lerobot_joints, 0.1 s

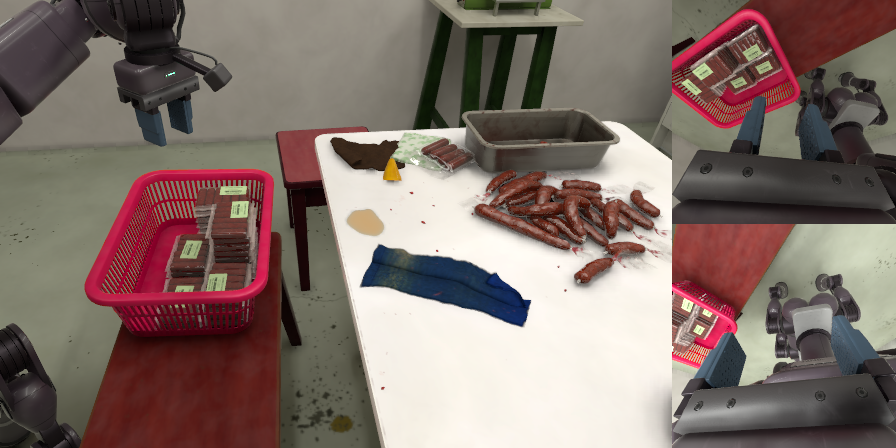R joints 153 32 -60 121 -65 100 -53, 451 88 272, 0 0 -100, 0 -100 0, 94. L joints -46 72 114 132 117 -100 27, 435 473 252, 0 -1 -100, 5 -100 1, 39. Torso joints 20. Camera 1011 98 578, -47 64 -61, 80 60 2
{"right_j1.pos": 152.6, "right_j2.pos": 32.1, "right_j3.pos": -59.9, "right_j4.pos": 121.0, "right_j5.pos": -65.0, "right_j6.pos": 99.9, "right_j7.pos": -53.2, "right_grip.pos": 100, "left_j1.pos": -46.3, "left_j2.pos": 72.1, "left_j3.pos": 113.8, "left_j4.pos": 132.1, "left_j5.pos": 117.4, "left_j6.pos": -99.9, "left_j7.pos": 27.3, "left_grip.pos": 41, "t1.pos": 19.7}

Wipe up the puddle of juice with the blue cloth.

{"right_j1.pos": 152.5, "right_j2.pos": 32.1, "right_j3.pos": -59.9, "right_j4.pos": 121.0, "right_j5.pos": -65.0, "right_j6.pos": 99.9, "right_j7.pos": -53.3, "right_grip.pos": 100, "left_j1.pos": -46.4, "left_j2.pos": 76.8, "left_j3.pos": 107.3, "left_j4.pos": 126.0, "left_j5.pos": 110.8, "left_j6.pos": -96.8, "left_j7.pos": 25.9, "left_grip.pos": 41, "t1.pos": 19.9}
